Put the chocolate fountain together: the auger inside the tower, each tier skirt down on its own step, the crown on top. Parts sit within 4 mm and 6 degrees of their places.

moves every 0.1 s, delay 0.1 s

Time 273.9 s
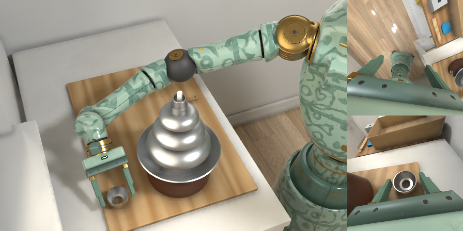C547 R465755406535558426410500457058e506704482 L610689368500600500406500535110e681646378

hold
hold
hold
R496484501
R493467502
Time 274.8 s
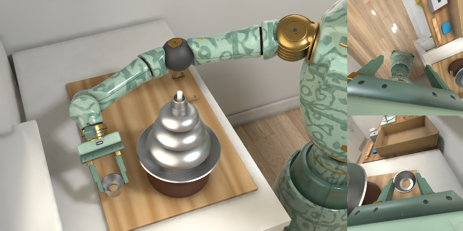C547 R464738407534558426409500458055e504697488 L610689368500600500406500535110e681646378

R516445509500499500500
R519446509
R521446510
R523447511
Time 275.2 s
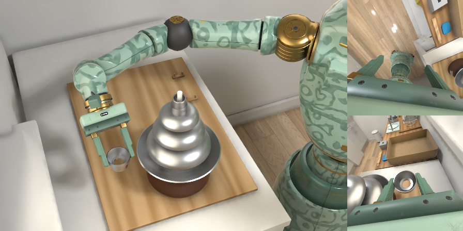C547 R470716410534558426409500458055e504688500 L610689368500600500406500535110e681646378

R525449512
R526450512
R528452514500499500500
R530453516
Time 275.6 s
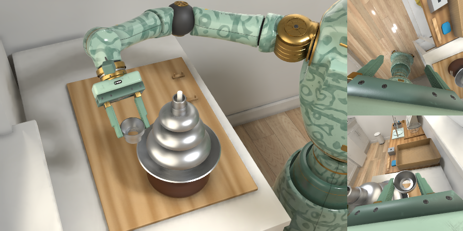C547 R480694415534558426409500458055e506683508 L610689368500600500406500535110e681646378

R533456518
R535460519
R534470521500499500500
R532482521
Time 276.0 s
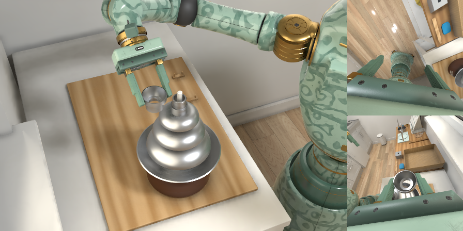C547 R493676422534558426409500458055e508680515 L610689368500600500406500535110e681646378

R526497519500499499500e511499524
R519509517
R510517511
R504520505
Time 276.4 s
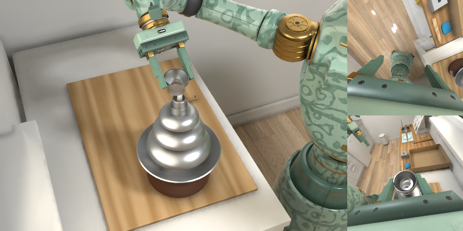C547 R504673430535558426410500457055e513678525 L610689368500600500406500535110e681646378

R501514501
hold
hold
hold
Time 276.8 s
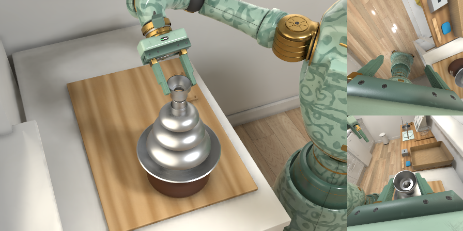C547 R505679431535558426410500457055e515678529 L610690368500600500406500535110e681646378

hold
R500500499
R501502498
R501505499
R501508500
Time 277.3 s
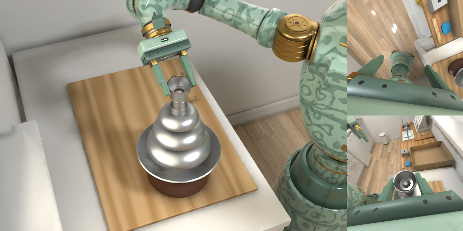C547 R505680430535558426410500457055e515678529 L610689368500600500406500535110e681646378

R501510501
R500511501
R500507501
hold
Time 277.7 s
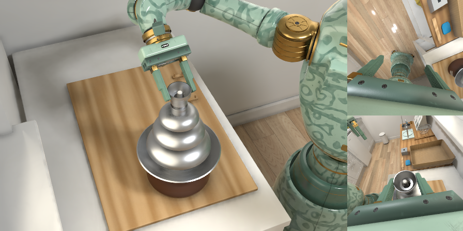C547 R505684430536557426410500457055e516678530 L610689368500600500406500535110e681646378

R501501500
hold
R501501500500500500525
hold
hold
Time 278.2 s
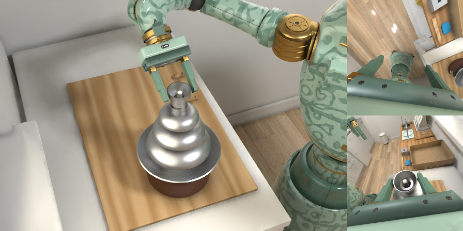C547 R505684430535557426410500457078e516678531 L610690368500600500406500535110e681646378

hold
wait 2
R496490509
R491481519
R487472528
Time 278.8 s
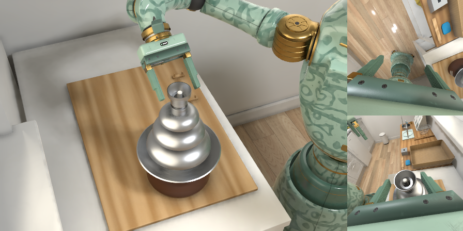C547 R504682433535557426410500457080e517678531 L610690368500600500406500535110e681646378

R486468532
R485466533
R486468532
R489474526
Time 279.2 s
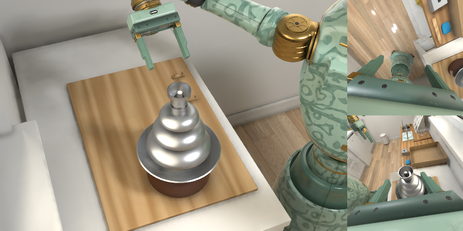C547 R498669446535557426410500457080e518676533 L610689368500600500406500535110e681646378

R492481518e497498495
R496490509
hold
hold
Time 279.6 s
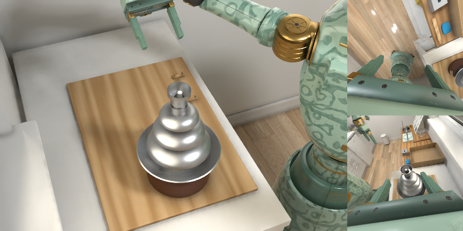C547 R495662452535557426410500457080e517675531 L610690368500600500406500535110e681646378

hold
hold
hold
hold
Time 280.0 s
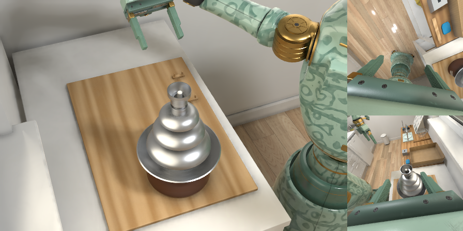C547 R495662452535558426410500457080e517675531 L610689368500600500406500535110e681646378

hold
hold
hold
hold
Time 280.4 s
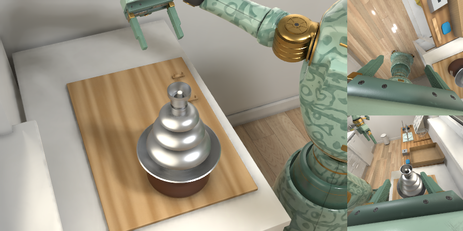C547 R495662452535558426410500457080e517675531 L610689368500600500406500535110e681646378

done
